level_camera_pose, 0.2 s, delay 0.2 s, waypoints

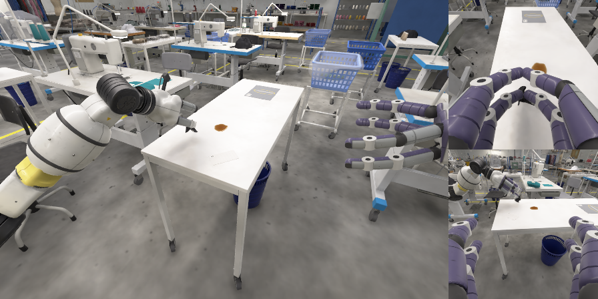R 379 291 486, -79 30 53, 54 -4 84, 202, tips 29 -117 235, 29 116 235, -29 116 235, -29 -116 235. L -150 391 781, 42 55 72, 87 0 -50, 0, tips 29 8 235, 29 -10 236, -29 -12 236, -29 14 235. Camera 1265, 0 59 81, 100 0 0
R595573372421530553554496584202t500500500i500500500m500500500r500500500 L463598445542555572587500450000t500500500i500500500m500500500r500500500

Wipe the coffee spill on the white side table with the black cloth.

L474601450542556572586500449000t500470484i500546473m500544475r500456476
